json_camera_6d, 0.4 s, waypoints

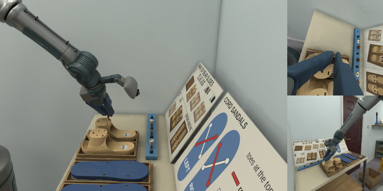R -132 64 1027, 25 64 73, 97 -14 -21, 6. Base. Camera 517, 0 -94 -34
{"arm": {"position": [-0.132, 0.064, 1.027], "rotation": [0.032, -0.760, 0.650, 0.969, -0.137, -0.208], "gripper": 0.006}, "base": [0.000, 0.000, 0.000]}

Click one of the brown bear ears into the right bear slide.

{"arm": {"position": [-0.132, 0.075, 1.030], "rotation": [0.031, -0.761, 0.648, 0.968, -0.139, -0.209], "gripper": 0.006}, "base": [0.000, 0.000, 0.000]}
